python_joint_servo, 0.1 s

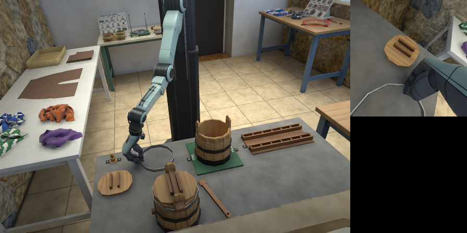R joints 21 31 52 -13 -72 60, 660 -230 42, -3 36 -93, 22 -91 -35, 0, tips 19 46 149, 25 64 150, 6 64 149, -16 61 144. Torso joints 759. Base. Camera 1584 55 935, -83 -7 -56, -3 100 -8
arm.servo_j([0.360, 0.547, 0.900, -0.223, -1.255, 1.052])
arm.gripper.move(0.000)
arm.move_thumb(0.019, 0.046, 0.149)
arm.move_index(0.025, 0.064, 0.150)
arm.move_middle(0.006, 0.064, 0.149)
arm.move_ring(-0.016, 0.061, 0.144)
torso.move(0.759)
base.move(0.000, 0.000, 0.000)

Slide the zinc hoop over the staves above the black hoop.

arm.servo_j([0.379, 0.559, 1.028, -0.140, -1.417, 0.933])
arm.move_thumb(0.024, 0.077, 0.135)
arm.move_index(0.026, 0.045, 0.142)
arm.move_middle(0.006, 0.058, 0.146)
